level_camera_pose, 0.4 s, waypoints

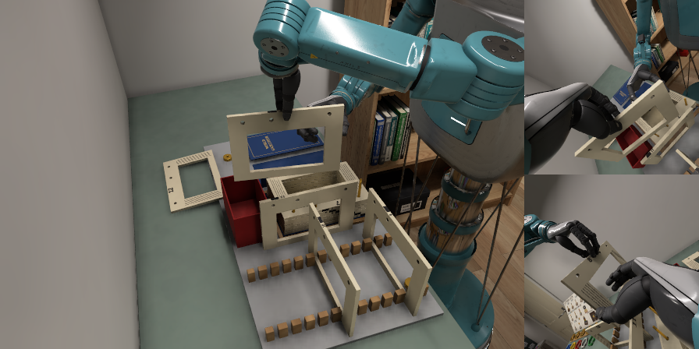R 110 481 710, 10 0 -100, -100 0 -10, 45, tips 15 17 124, 24 77 125, 6 77 126. L 22 399 666, 0 100 0, 10 0 -99, 3, tips 16 -39 124, 24 -56 125, 6 -56 125. Base. Camera 748, -3 64 77, 100 5 0
R528620428510500400400500490045t500500500i500500500m500500500 L506600417500600500510500401003t500500500i500500500m500500500 B500500500

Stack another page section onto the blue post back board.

R529621420511496401401499489045m500499500 L506600417500600500510500401000t501484494i498508497m500508496
